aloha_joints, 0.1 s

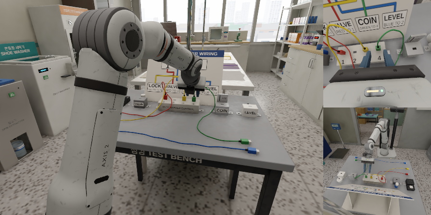R joints 24 17 94 24 28 -31, 681 -229 97, 68 -9 -72, -17 -99 -3, 36. Torso joints 217. Camera -117 -192 373, 91 13 -40, 12 -99 -3
[0.419, 0.299, 1.644, 0.415, 0.494, -0.535, 0.33, 0.217]

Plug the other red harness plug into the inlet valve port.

[0.402, 0.265, 1.580, 0.301, 0.648, -0.291, 0.33, 0.217]
